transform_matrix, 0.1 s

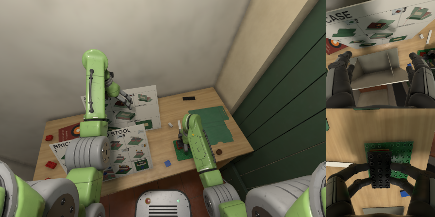R 422 -134 46, 2 -1 -100, -98 -18 -1, 41, tips 18 -30 131, 18 27 130, -18 28 131, -18 -29 130. L 518 234 303, 0 0 -100, -1 -100 0, 126, tips 18 74 147, 18 -74 147, -18 -74 147, -18 74 147. Base. Head 0 55. Camera 103 0 863, 57 0 -82, 0 -100 0
right matrix: 0.179 -0.984 0.017 0.422 -0.984 -0.179 -0.010 -0.134 0.013 -0.015 -1.000 0.046; gripper: 0.041; thumb: 0.018 -0.030 0.131; index: 0.018 0.027 0.130; middle: -0.018 0.028 0.131; ring: -0.018 -0.029 0.130
left matrix: 1.000 -0.007 -0.003 0.518 -0.007 -1.000 -0.002 0.234 -0.003 0.002 -1.000 0.303; gripper: 0.126; thumb: 0.018 0.074 0.147; index: 0.018 -0.074 0.147; middle: -0.018 -0.074 0.147; ring: -0.018 0.074 0.147
base: 0.000 0.000 0.000
head: 0.000 0.961

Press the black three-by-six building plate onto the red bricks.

right matrix: 0.188 -0.982 0.007 0.422 -0.982 -0.188 -0.002 -0.134 0.003 -0.007 -1.000 0.039; gripper: 0.026; thumb: 0.018 -0.029 0.131; index: 0.018 0.024 0.129; middle: -0.018 0.024 0.129; ring: -0.018 -0.024 0.129
left matrix: 1.000 -0.007 -0.003 0.518 -0.007 -1.000 -0.001 0.235 -0.003 0.001 -1.000 0.303
head: 0.002 0.960
